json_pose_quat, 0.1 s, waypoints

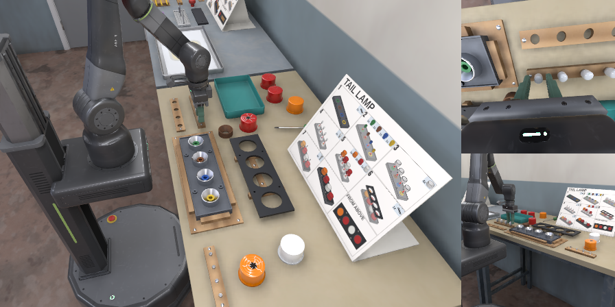R 373 64 39, 0 0 -100, 1 100 0, 32. Base. Camera 236 -891 760, 18 70 -69, 97 -25 0
{"arm": {"position": [0.373, 0.064, 0.039], "rotation": [0.000, -0.003, -1.000, 0.002], "gripper": 0.032}, "base": [0.000, 0.000, 0.000]}

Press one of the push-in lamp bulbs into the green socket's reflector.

{"arm": {"position": [0.373, 0.065, 0.040], "rotation": [-0.001, -0.006, -1.000, 0.000], "gripper": 0.000}, "base": [0.001, 0.000, 0.000]}
